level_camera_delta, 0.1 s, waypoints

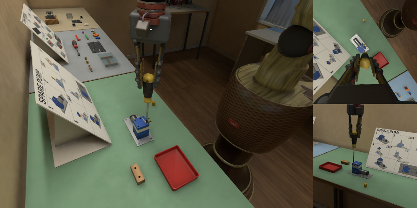R -6 269 416, 0 100 -1, 99 0 -14, 31. Camera 533, 4 66 75, 100 -6 0

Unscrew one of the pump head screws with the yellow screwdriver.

R500501500500442500469
